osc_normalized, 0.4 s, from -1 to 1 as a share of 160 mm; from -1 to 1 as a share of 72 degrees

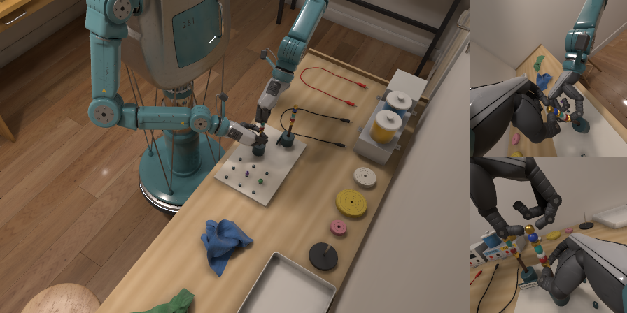R 441 -27 107, 19 84 -50, 98 -22 0, 1, tips 18 34 106, 19 55 108, 6 45 62. L 440 -32 189, 0 1 -100, -23 97 1, 8, tips 17 -30 106, 18 -63 108, 6 -43 74. Base. Camera 891 -759 1133, -36 47 -81, 75 66 5

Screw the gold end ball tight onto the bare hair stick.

[0.000, 0.000, 0.000, 0.000, 0.000, 0.000, 0.99, 0.000, 0.000, 0.000, 0.000, 0.000, 0.000, 0.000, 0.000, 0.000, 0.000, 0.008, -0.001, 0.000, -0.003, 0.497, 0.85, 0.000, 0.000, 0.000, 0.000, 0.000, 0.000, 0.000, 0.000, 0.000, 0.000, 0.000, 0.000]
